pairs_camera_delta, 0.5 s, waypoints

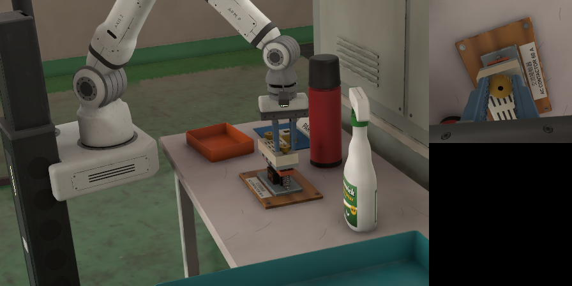R 167 6 1696, 7 93 35, -100 8 -1, 26. Camera 1553, -8 -93 -36

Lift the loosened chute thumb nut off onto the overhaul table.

position x=+1 y=-3 z=-1 rotation rx=-3.2 ry=-45.2 rz=-17.0 grip=-8
